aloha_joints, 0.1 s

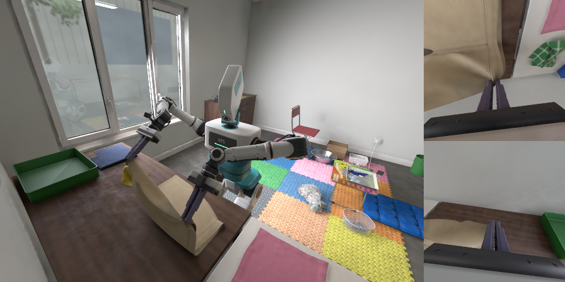R joints 137 39 -116 104 -104 60 -112, 623 -175 1061, 81 3 -58, 4 -100 0, 3. L joints 130 39 -122 107 -107 59 -104, 612 194 946, 71 2 -71, -4 100 -1, 9. Torso joints 205. Base. Camera 934 559 1478, -71 -57 -41, -64 77 3
[2.262, 0.682, -2.127, 1.862, -1.860, 1.033, -1.823, 0.07, 2.390, 0.677, -2.032, 1.808, -1.815, 1.044, -1.947, 0.03, 0.205, 0.000, 0.000, 0.000]

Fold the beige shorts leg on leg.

[2.239, 0.649, -2.127, 1.793, -1.850, 1.009, -1.857, 0.04, 2.362, 0.657, -2.031, 1.745, -1.814, 1.022, -1.981, 0.00, 0.206, -0.014, 0.000, 0.003]
